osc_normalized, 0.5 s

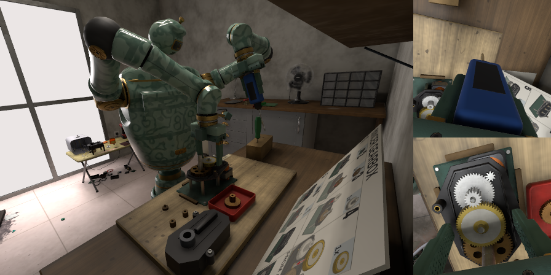R 430 -46 125, -1 -1 -100, 98 20 -1, 72. L 433 180 320, 30 6 -95, 93 19 30, 42. Base. Camera 893 -402 390, -76 57 -31, 62 79 -6

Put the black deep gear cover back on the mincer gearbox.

[0.308, -0.277, 0.317, 0.004, -0.011, 0.000, -1.00, 0.000, 0.000, 0.000, 0.000, 0.000, 0.000, 0.42, 0.000, 0.000, 0.000]
